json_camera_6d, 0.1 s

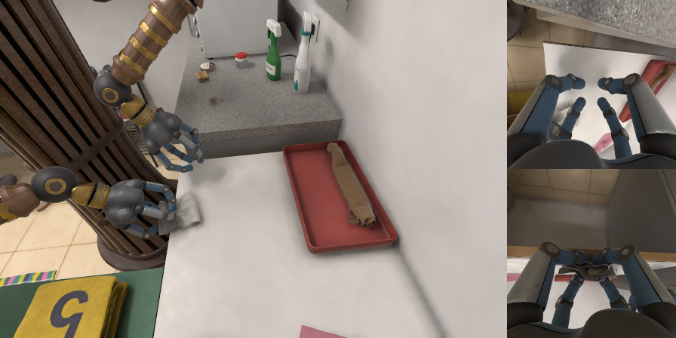R -244 135 697, 70 36 62, 32 -93 18, 18, tips 0 -22 171, 15 -1 169, 0 16 168, -15 0 169. L -194 -34 754, 54 57 62, 41 -82 39, 41, tips 0 31 179, 30 0 179, 0 -30 179, -31 0 179. Base. Camera 1419, -5 -68 -74
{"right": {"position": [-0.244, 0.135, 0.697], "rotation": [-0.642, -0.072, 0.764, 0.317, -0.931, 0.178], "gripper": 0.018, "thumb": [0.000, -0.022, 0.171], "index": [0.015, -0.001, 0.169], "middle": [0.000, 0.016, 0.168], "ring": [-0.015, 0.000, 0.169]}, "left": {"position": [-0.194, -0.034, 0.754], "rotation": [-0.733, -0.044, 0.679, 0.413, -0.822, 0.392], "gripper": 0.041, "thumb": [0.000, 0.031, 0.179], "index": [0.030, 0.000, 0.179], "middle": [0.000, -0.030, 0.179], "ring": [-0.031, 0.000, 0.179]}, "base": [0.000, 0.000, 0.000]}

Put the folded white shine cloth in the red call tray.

{"right": {"position": [-0.246, 0.135, 0.697], "rotation": [-0.642, -0.074, 0.763, 0.318, -0.932, 0.177], "gripper": 0.001, "thumb": [0.000, -0.016, 0.170], "index": [0.008, 0.000, 0.167], "middle": [0.000, 0.009, 0.167], "ring": [-0.007, 0.000, 0.167]}, "left": {"position": [-0.193, -0.033, 0.754], "rotation": [-0.733, -0.044, 0.679, 0.413, -0.822, 0.393], "gripper": 0.042, "thumb": [0.000, 0.031, 0.180], "index": [0.030, 0.000, 0.179], "middle": [0.000, -0.030, 0.179], "ring": [-0.031, 0.000, 0.179]}, "base": [0.000, 0.000, 0.000]}
